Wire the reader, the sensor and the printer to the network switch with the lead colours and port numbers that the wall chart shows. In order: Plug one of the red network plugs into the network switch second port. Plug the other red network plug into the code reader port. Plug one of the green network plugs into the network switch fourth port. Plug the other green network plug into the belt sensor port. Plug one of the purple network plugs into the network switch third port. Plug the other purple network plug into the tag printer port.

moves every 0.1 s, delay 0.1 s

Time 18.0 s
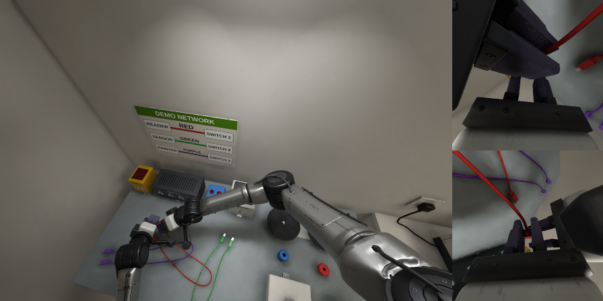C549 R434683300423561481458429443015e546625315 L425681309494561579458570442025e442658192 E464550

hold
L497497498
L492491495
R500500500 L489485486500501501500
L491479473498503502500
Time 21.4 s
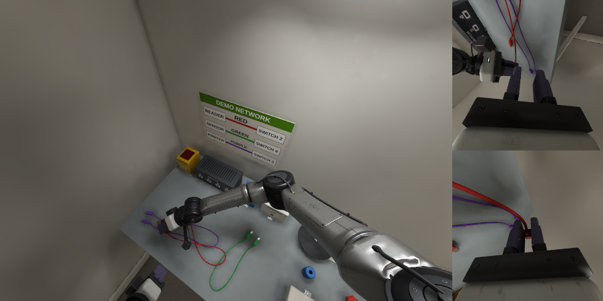C549 R435683300423561481458429443015e546625315 L445671263507574567431552450025e432655153 E464550

R502500504501503499500 L500491500
R505500509503507497500 L500488500
R510501517506513495500 L500486499
R513500524508519493500 L500487499
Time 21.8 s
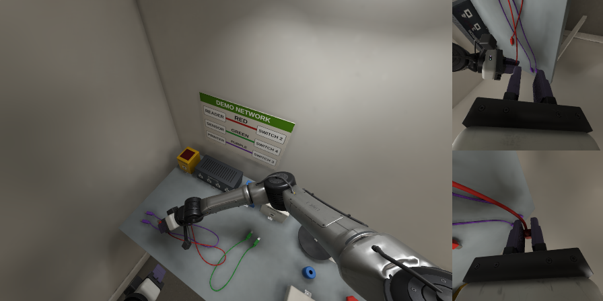C549 R436683303424563487453432444015e550629313 L445667263507574567431552450025e431654154 E464550

R516501529508523491500 L500491500
R517500531508525490500 L499494501
R518499532508526489500
R518499531507525489500 L500499500
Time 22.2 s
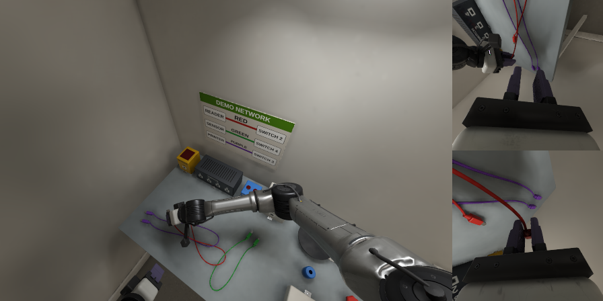C549 R443683315434572518428445457015e554636308 L444664263507574567431552450025e430654155 E464550

R519500530506525488500e493500499
R520501530504525487500e488489508
R520499530503525486500e485486510
R520499529502525486500e482485510
